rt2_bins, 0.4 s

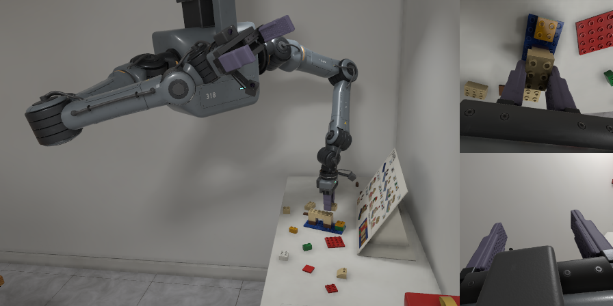R 583 -264 808, 97 -3 23, 6 -93 -36, 94. L 186 365 101, 0 0 -100, 40 -92 0, 31. Base. Camera 1076 -701 848, -78 53 -34, 59 80 -10

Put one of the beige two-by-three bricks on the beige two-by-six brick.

0 128 128 128 128 128 128 0 130 124 121 126 127 122 253 128 128 128
